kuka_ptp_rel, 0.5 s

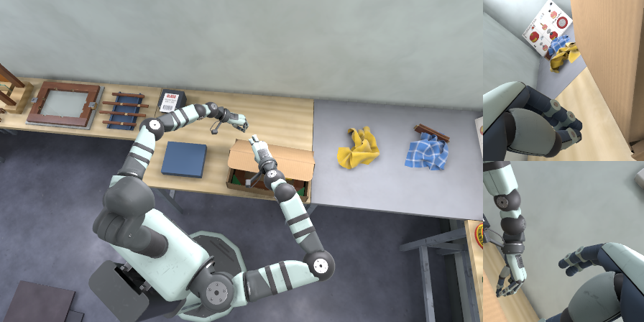R joints 96 42 93 111 31 9 -78, 526 14 357, 26 40 -88, 50 72 48, 70, tips 13 -2 105, 20 80 105, 6 81 105, -8 33 56. L joints 85 34 61 54 7 -32 -93, 658 190 129, 13 -23 -96, -60 76 -26, 0, tips 13 -35 104, 20 -42 105, 5 -42 105, -8 -35 50. Torso joints 778. Base. Camera 152 -284 1397, 27 27 -92, 63 -77 -4

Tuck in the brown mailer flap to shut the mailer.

R: PTP_REL {A1 -1.73, A2 -0.45, A3 -1.31, A4 0.03, A5 -2.11, A6 1.42, A7 -1.65}
R: GRIP(69.8)
L: PTP_REL {A1 -6.14, A2 -6.83, A3 0.54, A4 -9.87, A5 -3.18, A6 -1.39, A7 0.67}
